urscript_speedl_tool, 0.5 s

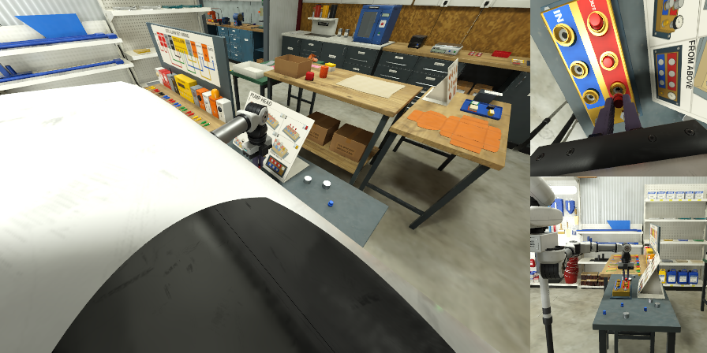R -28 496 554, 1 100 0, 74 -1 67, 16. Base. Head 48 46. Camera 612, 0 72 70, 100 0 0

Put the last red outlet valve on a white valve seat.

speedl(in_tool([0.003, -0.001, 0.011, 0.00, 0.00, 0.00]), a=5)
rq_move(232)
set_base([0.000, 0.000, 0.000])
set_head([0.00, 0.00])
